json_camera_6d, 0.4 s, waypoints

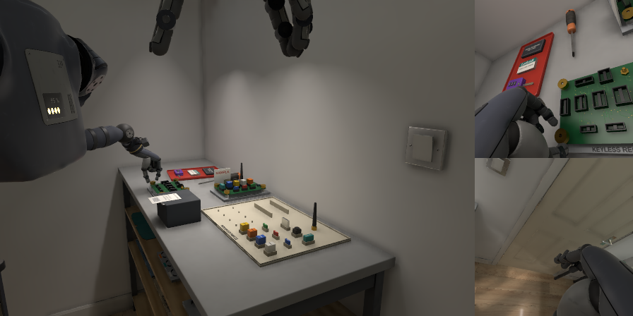R -10 -104 288, 0 98 21, 100 -2 6, 96, tips 15 -12 123, 21 106 124, 4 106 125, -13 107 122, -28 104 102. L -344 83 1311, 0 98 21, -61 17 -77, 16, tips 15 -26 124, 15 -68 125, 6 -45 70, -10 -40 63, -22 -40 58. Base. Camera 414, 0 -98 -21
{"right": {"position": [-0.010, -0.104, 0.288], "rotation": [-0.064, -0.214, 0.975, 0.998, -0.017, 0.062], "gripper": 0.096, "thumb": [0.015, -0.012, 0.123], "index": [0.021, 0.106, 0.124], "middle": [0.004, 0.106, 0.125], "ring": [-0.013, 0.107, 0.122], "little": [-0.028, 0.104, 0.102]}, "left": {"position": [-0.344, 0.083, 1.311], "rotation": [0.789, 0.128, -0.601, -0.615, 0.169, -0.771], "gripper": 0.016, "thumb": [0.015, -0.026, 0.124], "index": [0.015, -0.068, 0.125], "middle": [0.006, -0.045, 0.070], "ring": [-0.010, -0.040, 0.063], "little": [-0.022, -0.040, 0.058]}, "base": [0.000, 0.000, 0.000]}

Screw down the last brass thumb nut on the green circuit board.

{"right": {"position": [-0.009, -0.104, 0.288], "rotation": [-0.064, -0.215, 0.975, 0.998, -0.017, 0.062], "gripper": 0.096, "thumb": [0.015, -0.012, 0.123], "index": [0.021, 0.106, 0.124], "middle": [0.004, 0.106, 0.125], "ring": [-0.013, 0.107, 0.122], "little": [-0.028, 0.104, 0.102]}, "left": {"position": [-0.345, 0.083, 1.312], "rotation": [0.993, -0.024, 0.117, 0.119, 0.211, -0.970], "gripper": 0.016, "thumb": [0.015, -0.026, 0.124], "index": [0.015, -0.068, 0.125], "middle": [0.006, -0.045, 0.073], "ring": [-0.010, -0.040, 0.065], "little": [-0.022, -0.040, 0.059]}, "base": [0.000, 0.000, 0.000]}
